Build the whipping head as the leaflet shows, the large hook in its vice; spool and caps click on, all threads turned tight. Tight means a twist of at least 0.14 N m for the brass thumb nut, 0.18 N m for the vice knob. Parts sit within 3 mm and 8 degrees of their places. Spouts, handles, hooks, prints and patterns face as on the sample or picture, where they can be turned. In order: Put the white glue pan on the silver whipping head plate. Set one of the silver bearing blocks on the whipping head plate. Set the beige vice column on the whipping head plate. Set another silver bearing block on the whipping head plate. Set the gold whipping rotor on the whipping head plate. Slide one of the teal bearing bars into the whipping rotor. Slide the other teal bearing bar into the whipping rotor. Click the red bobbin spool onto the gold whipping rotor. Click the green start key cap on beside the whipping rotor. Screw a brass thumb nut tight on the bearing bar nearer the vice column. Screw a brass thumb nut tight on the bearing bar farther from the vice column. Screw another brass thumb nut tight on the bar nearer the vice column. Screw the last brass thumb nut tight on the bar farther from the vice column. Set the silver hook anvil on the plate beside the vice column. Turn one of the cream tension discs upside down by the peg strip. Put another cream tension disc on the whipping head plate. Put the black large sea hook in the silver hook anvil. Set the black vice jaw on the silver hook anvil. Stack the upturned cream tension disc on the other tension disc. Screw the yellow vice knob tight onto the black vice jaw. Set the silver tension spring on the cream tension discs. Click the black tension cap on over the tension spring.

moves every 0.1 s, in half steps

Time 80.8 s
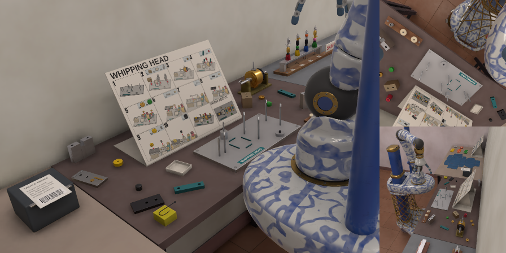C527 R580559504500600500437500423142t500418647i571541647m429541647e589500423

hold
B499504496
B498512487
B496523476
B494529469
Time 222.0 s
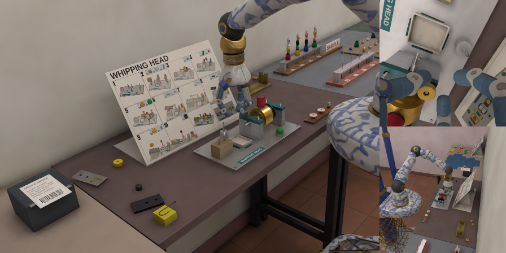C527 R522624514500600500441500581032t500476646i520512647m480514647e573526462

R534504499500494500500m499499500
R515502500t500499501m501496499
hold
Rt500498502
R500502500
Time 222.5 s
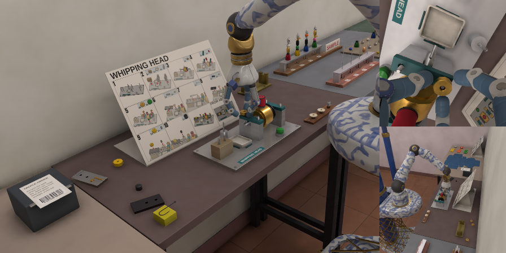C527 R527625514500600500439500579030t500478646i520512647m479512647e575524462

R493498496500504500500t500497502
R489492487500506500500
R501492467t500497501e518498474
R518496453502502501500t500500499
R517500447m503497499
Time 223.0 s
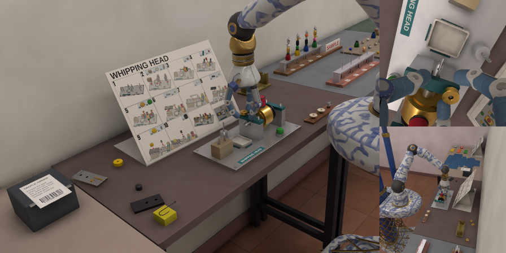C527 R528623507500600500441500581036t500476647i520512647m473516648e578523458

R503500455t500501499m507494498
R484502483m506496498
R472502511m502499499
R467500534
R467498549m499503501
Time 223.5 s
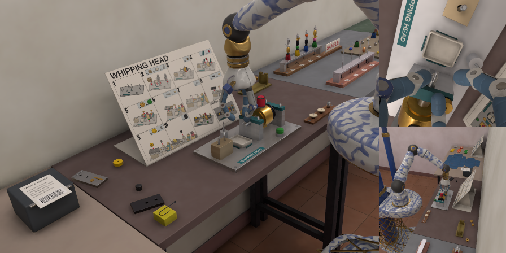C527 R523623507500600500441500581026t500476646i520512647m484503643e577525457

R478500554m497507503e466516530
R497502547m492510505e479508523
R519504522m489513506e500496508
R531500492499500502500m496505502e519484493
R535498466m500501500e534480476
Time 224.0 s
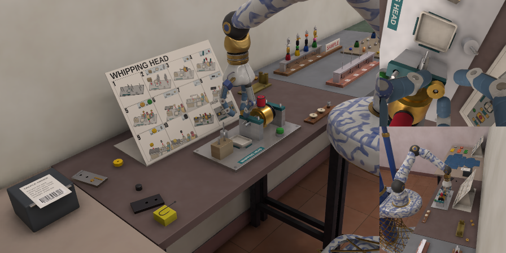C527 R525624512500600500441500581033t500476646i520512647m478514648e574525461

R531498451m501498499e538482469
R519500447m502495499
R503502453m507492498
R482502482m506495498
R470500510m502499499
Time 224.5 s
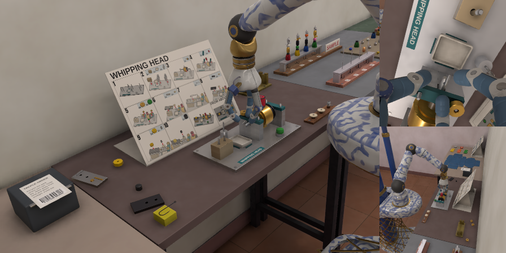C527 R526624503500600500441500581030t500476646i520512647m480511646e580523455

R465500536
R469500549
R479500557m497506502
R497502547m492510505e479508523
R519500522m489510505e499498504
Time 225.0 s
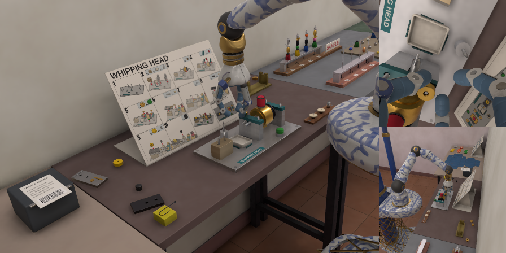C527 R521624514500600500441500581030t500476646i520512647m480511646e572526461

R529498492m497503502
R535498466m501500500
R533498451
R520500445m502495498
R503502453m506492497
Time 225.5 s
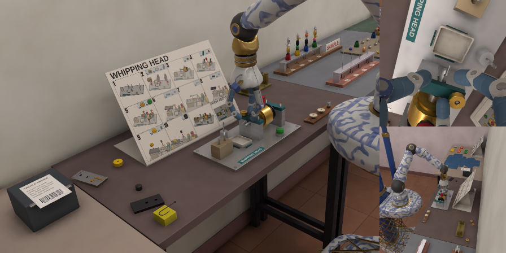C527 R528623505499600500441500581033t500476646i520512647m477513647e580522456

R482502482m506495498
R470502510m502499500
R465502536e463524519
R467500549m499503501
R480500555m496506502
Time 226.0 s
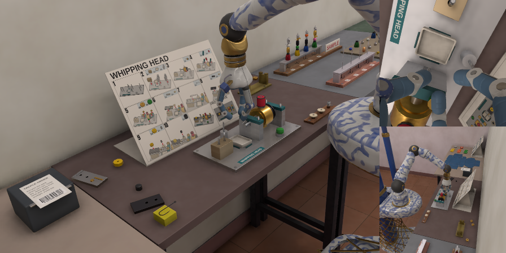C527 R521624509500600500441500581024t500476646i520512647m488504643e575526458

R497502547m491510505
R519500522m489509505
R529498492m497504501
R535498466m501500500
R533498451m502498499e537484465
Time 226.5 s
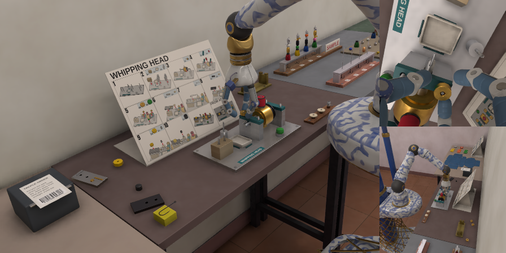C527 R526624510500600500441500581035t500476646i520512647m476518648e576524460

R519500447
R503502453m506492497
R483502480m505496498
R470500510m502499500
R465500536
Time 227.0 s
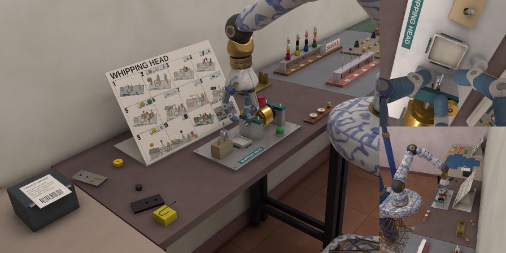C527 R525624504500600500441500581030t500476646i520512647m480509646e578524455

R469500549m500502501
R478500556m499510502
R496502549m494516505
R524504526m488514506e502496507
R543500504m495505502
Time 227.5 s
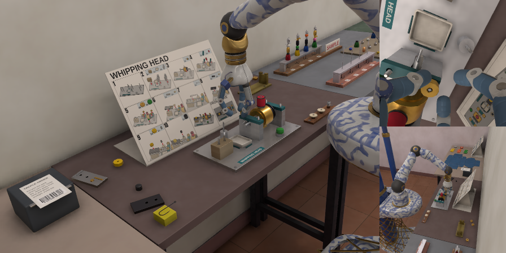C527 R524624514500600500441500581032t500476647i520512647m478514647e573526462

R534498497m500499500
R513500499500494500500
R500502500500458500500
R500500500500422500500t500502500i499499500m502498500e508480523
R502500501500402500500t500504499i494497498m506496498
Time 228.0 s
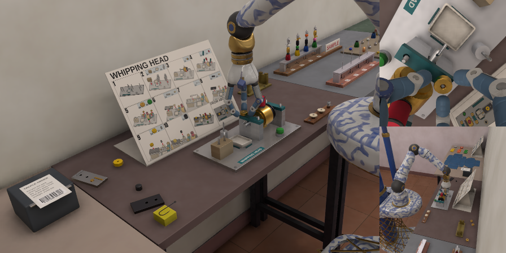C527 R527624514500600500416500554029t500477646i520511647m480512647e576522463

R500500500500404500500t500502500i498499500m502498500
R500500500500442500500t500504500i496498500m504497500
R500500500500482500500t500504501i497498501m503498501
Rt500504500i496498500m504498500
Rt500505500i496497500m501500500
Rt500503499i496498498m505497498
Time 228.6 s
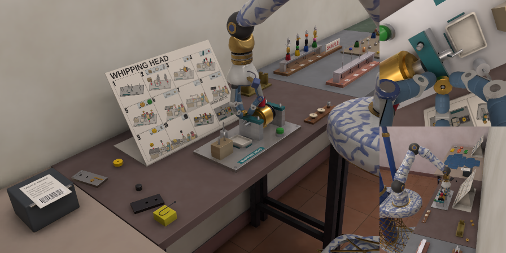C527 R527624514500600500403500523019t500483647i515509647m484509647e578518468

Rt500509496i488493493m513493493
Rt500512493i484491490m518490490
R500500500500502500500i485491491m517491491
R500498500500506500500m516492491
R500498500500522500500t500511495e496508486
R500498500500540500500
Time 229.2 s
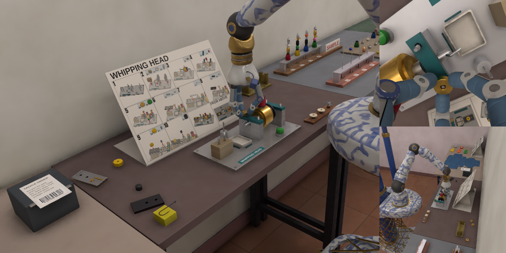C527 R527624514500600500406500533016t500484646i515507646m486508646e577519467

R500498500500552500500
R500498500500558500500i484494492m514491492
R500498500500560500500m513489492
R500500500500560500500i482497492m512488492e492520477
R500498500500560500500m512487492
